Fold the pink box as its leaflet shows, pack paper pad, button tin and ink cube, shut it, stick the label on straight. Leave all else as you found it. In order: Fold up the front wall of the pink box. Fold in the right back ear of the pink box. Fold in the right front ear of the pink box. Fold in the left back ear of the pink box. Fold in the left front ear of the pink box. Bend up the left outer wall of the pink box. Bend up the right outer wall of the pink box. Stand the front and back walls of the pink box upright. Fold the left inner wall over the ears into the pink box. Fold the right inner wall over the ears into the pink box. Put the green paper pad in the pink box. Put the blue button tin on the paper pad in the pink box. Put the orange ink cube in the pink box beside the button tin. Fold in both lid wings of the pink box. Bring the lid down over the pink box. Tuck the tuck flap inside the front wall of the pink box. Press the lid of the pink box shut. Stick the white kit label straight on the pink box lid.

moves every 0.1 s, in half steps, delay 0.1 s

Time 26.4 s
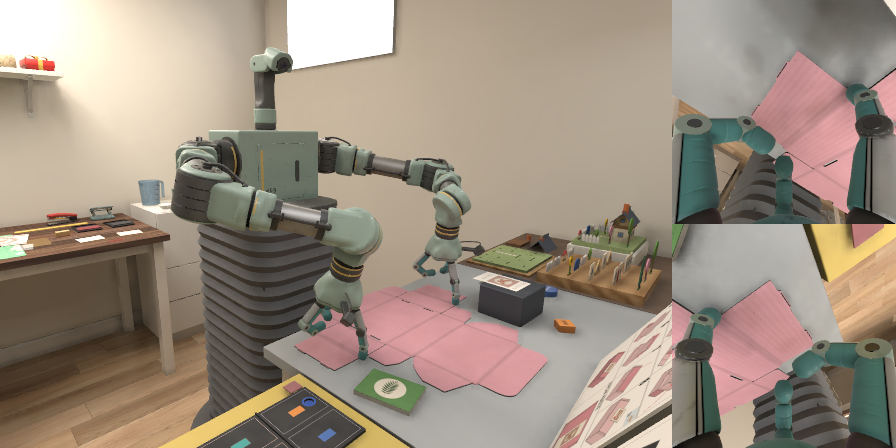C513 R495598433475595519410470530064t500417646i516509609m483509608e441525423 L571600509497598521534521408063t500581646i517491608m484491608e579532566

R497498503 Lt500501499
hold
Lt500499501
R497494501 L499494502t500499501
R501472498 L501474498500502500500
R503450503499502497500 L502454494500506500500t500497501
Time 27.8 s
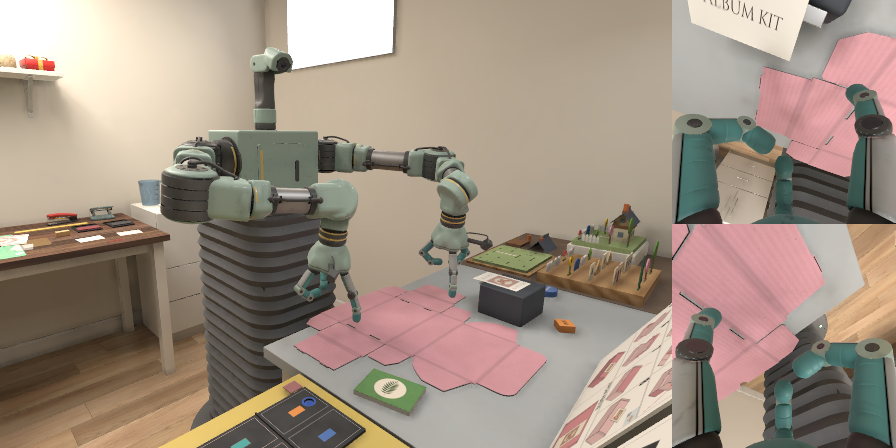C513 R493591458488599510411484542064t500418647i516509609m483509608e437525422 L573590500501597524494524403064t500582647i517491608m484491608e577522556

R481500641485518482500 L507490432502570507500
R482500642486518480500 L506490428502570507500
R483502640484518480500 L503492423504568508500
R483510640484516480500 L500494420504568508500
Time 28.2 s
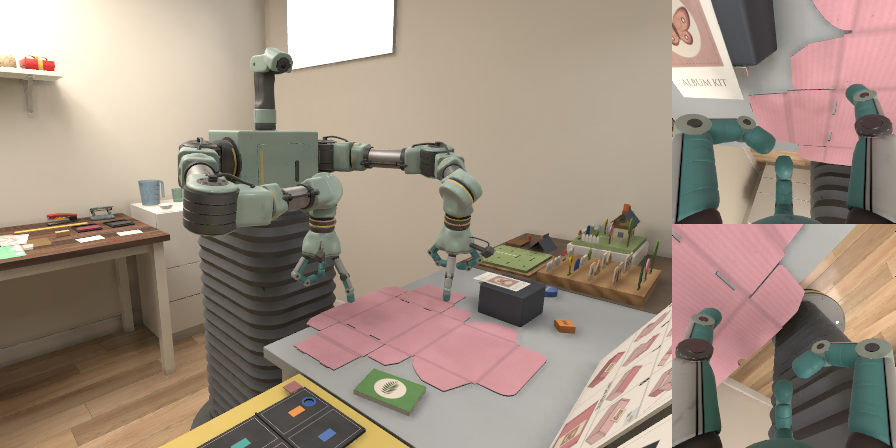C513 R491592480499600502414498551064t500418647i516509609m483509608e447531426 L575589490506597524459524412063t500582647i517491608m484491608e573518545

R484530632486514480500 L497496416502566507500
R486554620486510480500e614546593 L495502416502562507500
R491584592486506480500e596534584 L492514419502556507500
R500604561486502480500e575522571 L489526422502548505500
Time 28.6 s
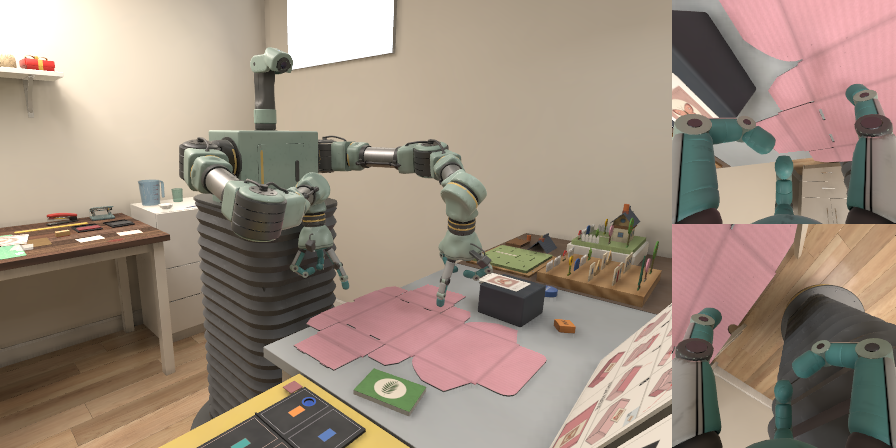C513 R490596501509599493419512557064t500418647i516509609m483509608e466537438 L575588477510597523430523433063t500582647i517491608m484491608e565517532

R510620527488500481500e559498556 L488544432501534503500
R517618500489500482500e558466552 L489556445499520502500
R519582483e542450532 L493560466
R518536479496500492500e523450512 L495552483498504499500
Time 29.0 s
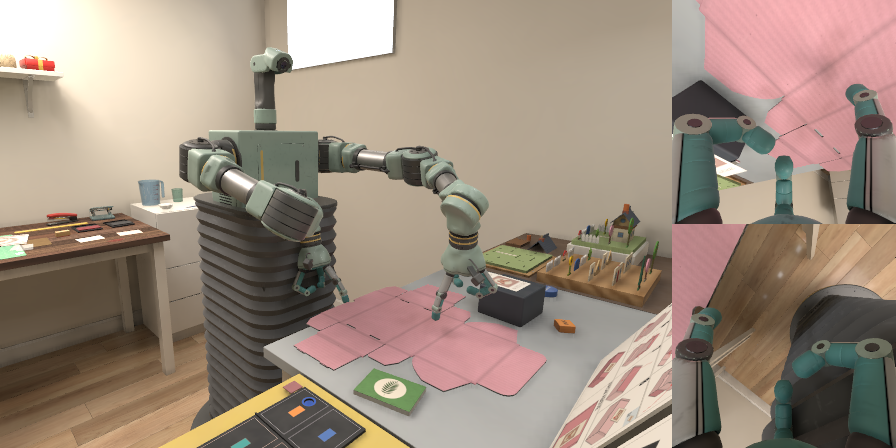C513 R491613508519597485421524556064t500418647i516509609m483509608e478538449 L574594465512597522416522450063t500582647i517491608m484491608e555522520

R510504482 L497534497
R505494491
L497514503
hold
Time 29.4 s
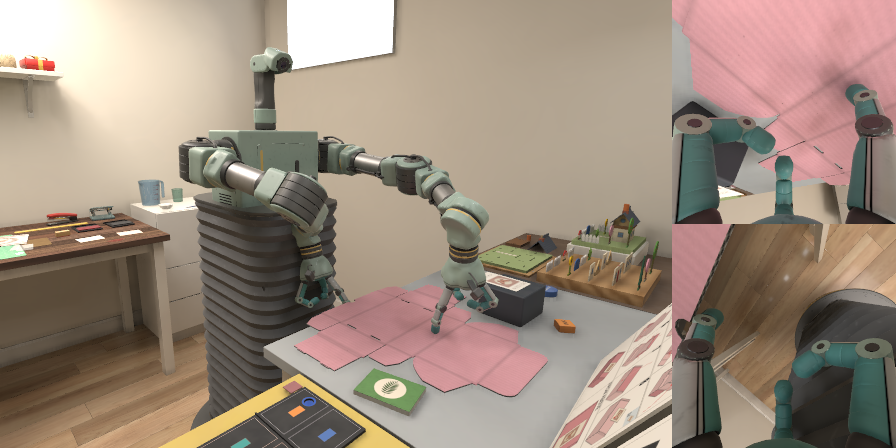C513 R493618505523596484422528556063t500419647i516509609m483509608e481532452 L573600462512597520415520451063t500582646i517491608m484491608e552526518

hold
hold
R504476495
R507452492
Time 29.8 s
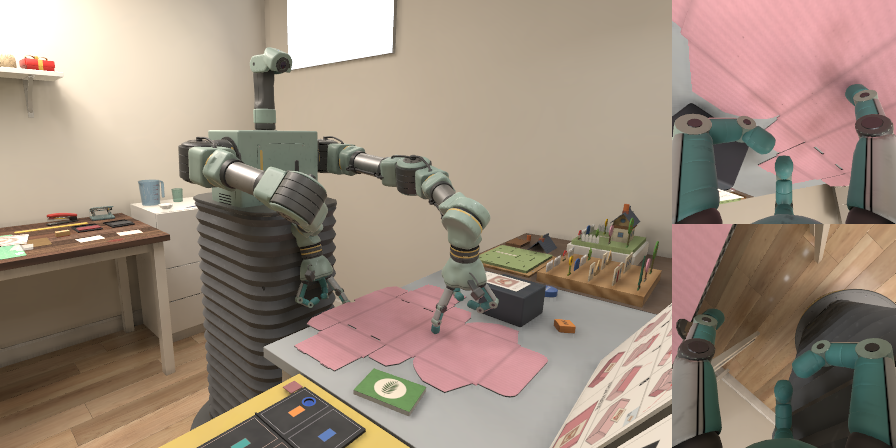C513 R493618505523596484422528556062t500420648i516509609m483509608e481532451 L573600462510598519415519451063t500581647i517491608m484491608e552526518

R510428489
R514416484501498503500
R519402475500496506500
R522390467502492511500
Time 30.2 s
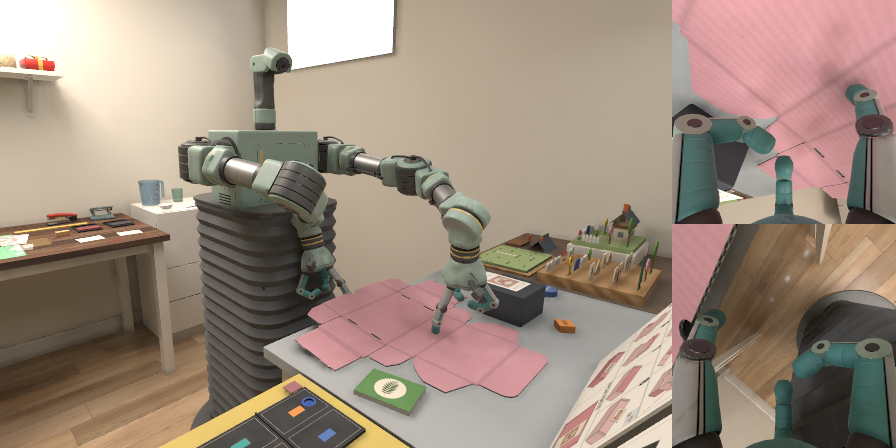C513 R495610504523596484422528555062t500421648i516509609m483509608e481525450 L574600462510598519415519451063t500582646i517491608m484491608e552527518

R525382460502490513500e453392458
R528380455504488514500e443388457
R535384449504486514500
R541390442504486514500
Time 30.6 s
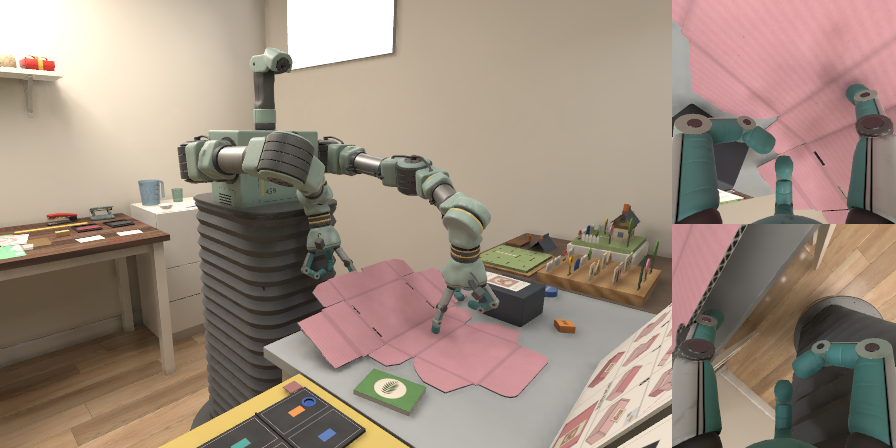C513 R498593498518597485417523552062t500420647i516509609m483509608e475509444 L574600462510598519415518451064t500582646i517491608m484491608e552526518

R548396436504484514500
R553402432503484516500
R557410427503484516500
R562418424502482518500
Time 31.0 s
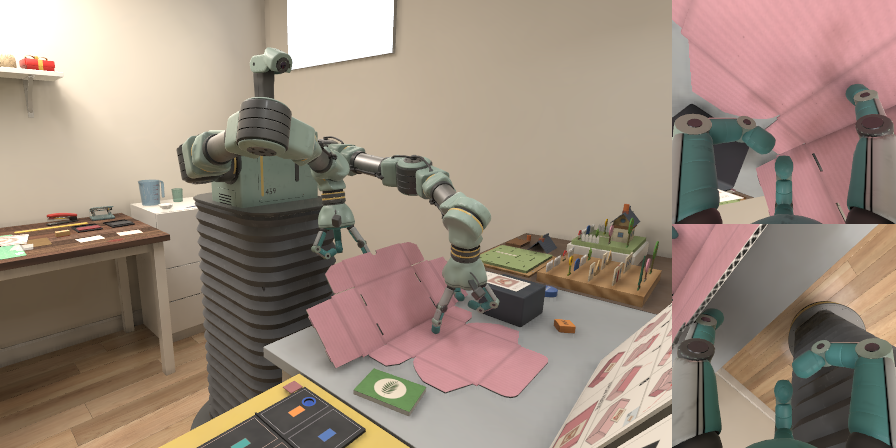C513 R505577489511599488412515545063t500420647i516509609m483509608e466495439 L574600462510598519415518451063t500582646i517491608m484491608e552526518

R563432422501482515500
R563442422501482515500
R561454422500482513500
R558462425500482513500
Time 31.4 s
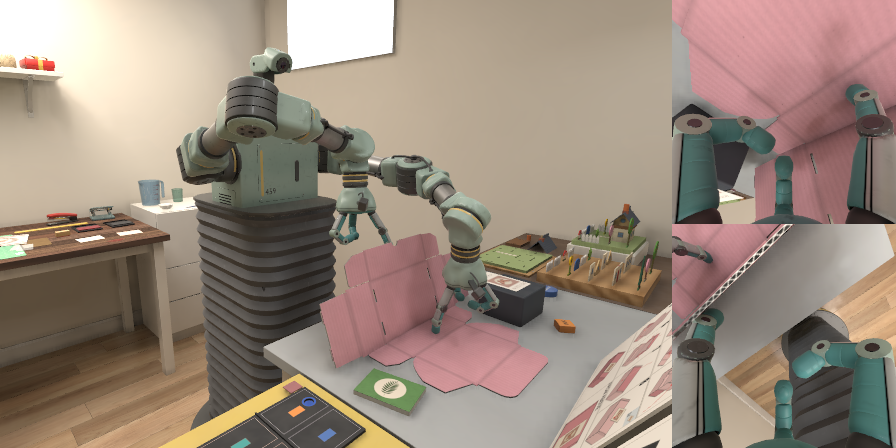C513 R514566477503599490407506537063t500419647i516509609m483509608e462488439 L574600462510598519415518451063t500582646i517491608m484491608e552526518

R542474445
L494510506
hold
R501496496
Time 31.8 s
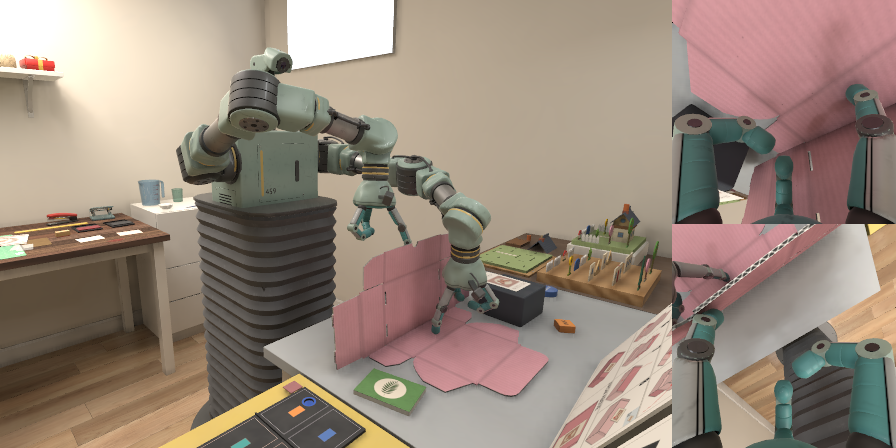C513 R522562467498599490404501529063t500420647i516509609m483509608e463485441 L574600462510598519415519451063t500582646i517491608m484491608e552526518

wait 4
R500498500
hold
hold
hold
R475512529499506496500
R449526561499512491500
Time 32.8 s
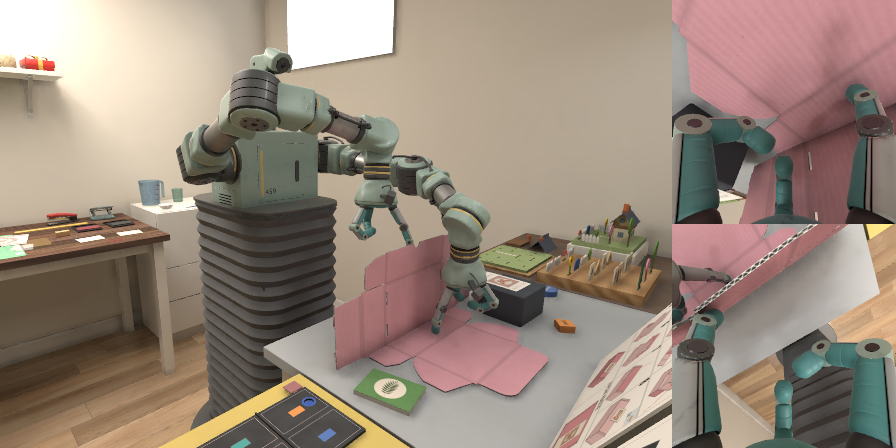C513 R522561467498599490404501529063t500420647i516509609m483509608e463485441 L574600462510598519415519451063t500582646i517491608m484491608e552526518

R428542585500516487500
R421552593501518485500
R422562591501518485500
R425572588499518485500
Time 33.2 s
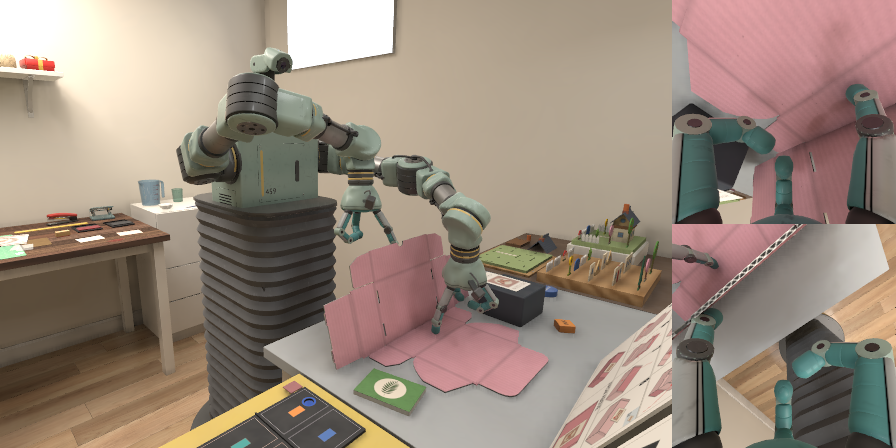C513 R513568479504599489407508537063t500418647i516509609m483509608e462489439 L574600462510598519415519451063t500582646i517491608m484491608e552526518

R431584582499516485500
R437594578501516485500 L494508504
R442602571501514485500 L494498506
R447606568501514485500 L493484508
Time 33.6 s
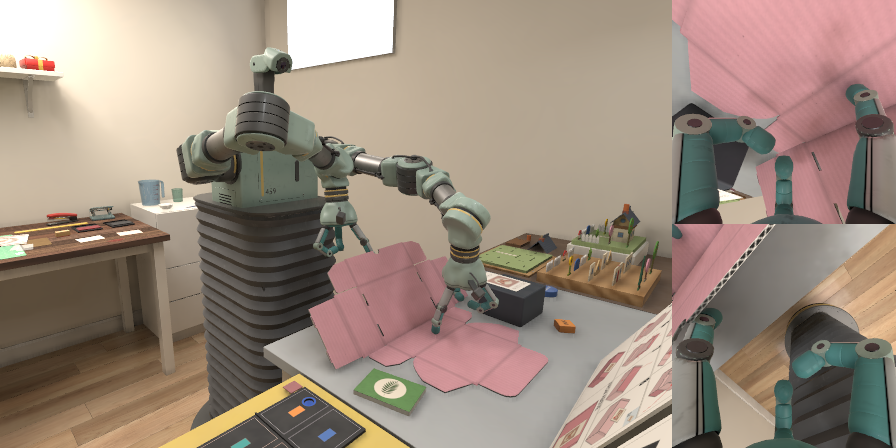C513 R503579490510599487411515544063t500418647i516509609m483509608e467496440 L574600462510598519415519451064t500582646i517491608m484491608e552526518

R452606570500514487500 L492466512
R460604577500516487500 L488448517
R469602584498516487500 L474432533
R477596585499516485500 L458428553501498496500e550454551
